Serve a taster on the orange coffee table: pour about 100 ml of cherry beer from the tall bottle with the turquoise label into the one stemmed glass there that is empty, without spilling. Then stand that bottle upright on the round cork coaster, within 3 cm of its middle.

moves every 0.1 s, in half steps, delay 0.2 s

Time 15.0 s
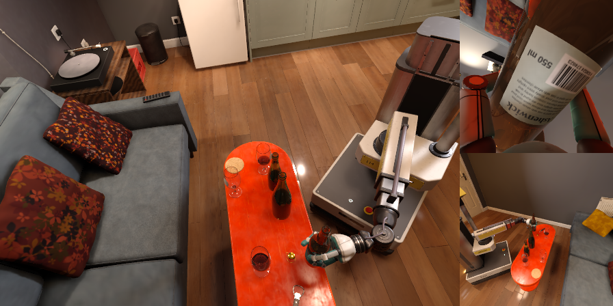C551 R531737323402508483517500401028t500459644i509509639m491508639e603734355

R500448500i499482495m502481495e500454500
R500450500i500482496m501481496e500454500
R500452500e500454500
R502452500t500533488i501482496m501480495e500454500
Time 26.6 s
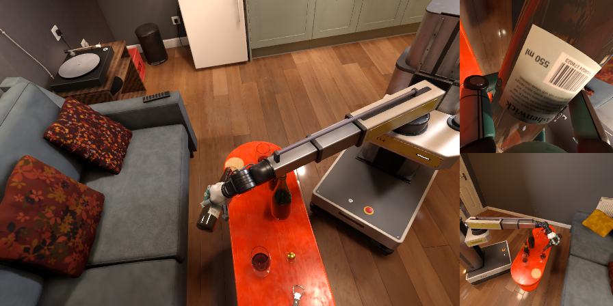C551 R441738379435575512430434528026t500459645i505508638m494509638e504692381

hold
hold
hold
hold
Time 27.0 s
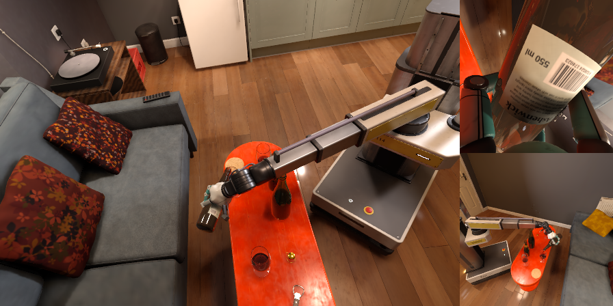C551 R441738379435575512430434528026t500459645i505508638m494509638e504692381

hold
hold
hold
hold
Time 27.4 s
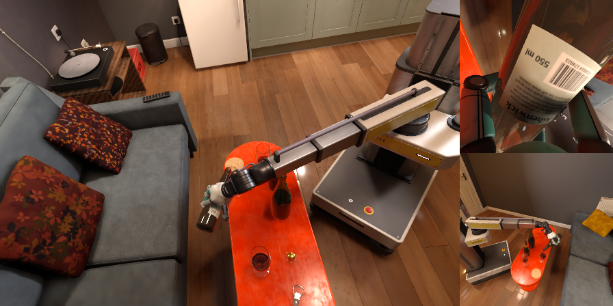C551 R441738379435575512430434528026t500459645i505508638m494509638e504692381

hold
hold
hold
hold
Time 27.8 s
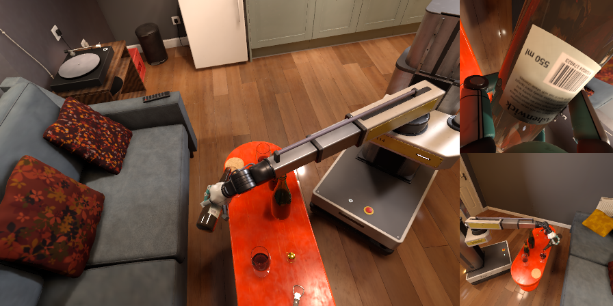C551 R441738379435575512430434528026t500459645i505508638m494509638e504692381

hold
hold
hold
hold
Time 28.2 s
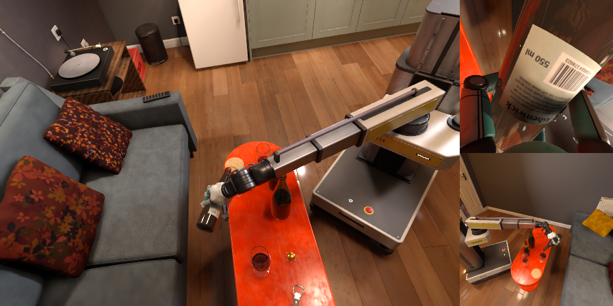C551 R441738379435575512430434528026t500459645i505508638m494509638e504692381

hold
hold
hold
hold
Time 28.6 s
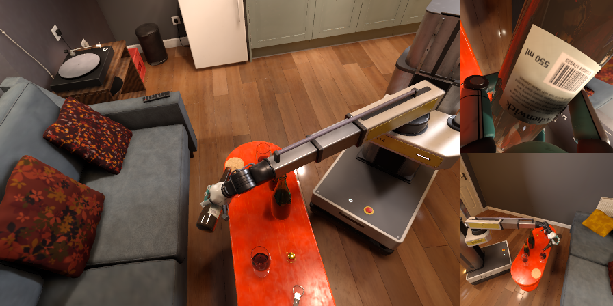C551 R441738379435575512430434528026t500459645i505508638m494509638e504692381

hold
hold
hold
R504502501500498498500
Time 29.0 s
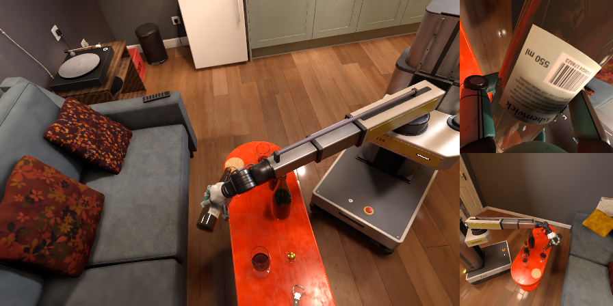C551 R441738379435575512430434528026t500459645i505508638m494509638e504692381

R508500500502496499500
R517500496509488498500
R526498494517480498500
R532490504526472502500
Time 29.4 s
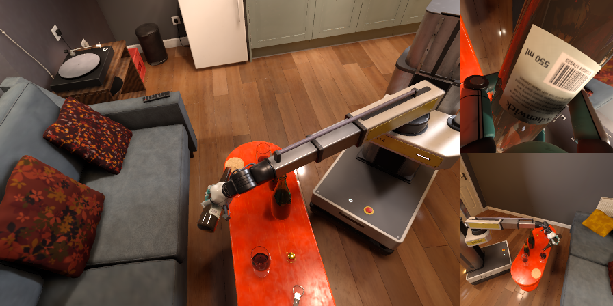C551 R442738379435575512429434525026t500459645i505509638m494510638e505692381

R530480514531468508500
R519464530534468519500
R504450540535468527500
R498440549534470531500
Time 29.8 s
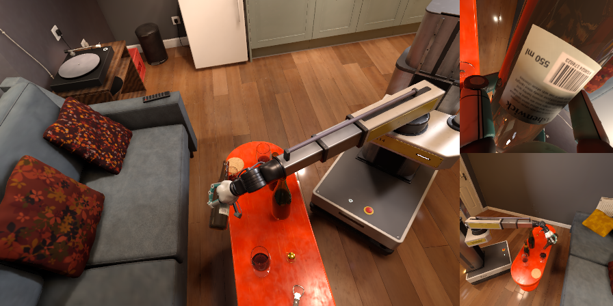C551 R447736380431571512429430501026t500459645i505509638m494510638e513692382

R493436552533474533500
R493432554531474534500
R493432554531474534500
R494432558533476535500
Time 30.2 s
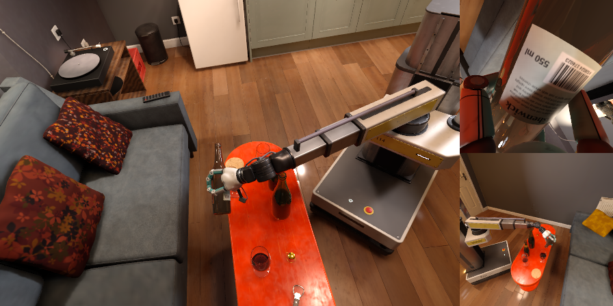C551 R446722391413548511452420464026t500459645i505508638m494510638e522692392

R496432559533476535500
R497432561531476532500
R501432564532476530500
R502438566532476529500
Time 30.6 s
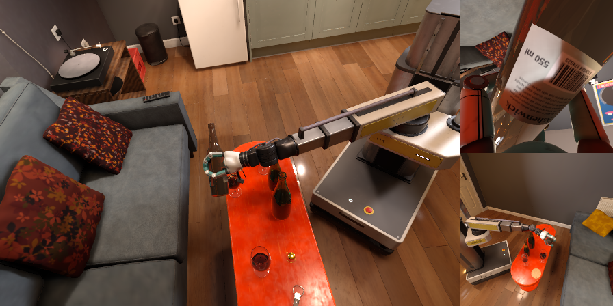C551 R444706403402522502481424438026t500459645i505508638m494510638e528693406

R506446567532476529500
R511462563533476525500e510508593
R514474559533476518500
R516484560534474514500
